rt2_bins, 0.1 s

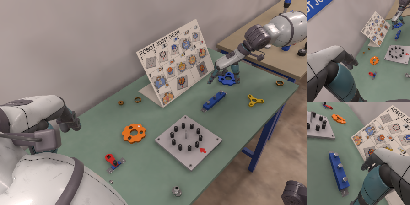R 631 -245 72, 1 1 -100, 87 48 2, 80, tips 22 -10 153, 21 126 154, 9 54 93. L 669 560 479, 0 0 -100, -61 79 0, 119, tips 21 14 152, 30 -130 154, 6 -130 154. Base. Camera 380 644 820, 45 -56 -70, -83 -55 -9

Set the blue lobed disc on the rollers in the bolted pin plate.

0 129 107 125 128 128 126 82 128 128 128 128 128 128 128 128 128 128 128 128 128 128 128 0 128 128 128 128 128 128 128 128 128 128 128 128
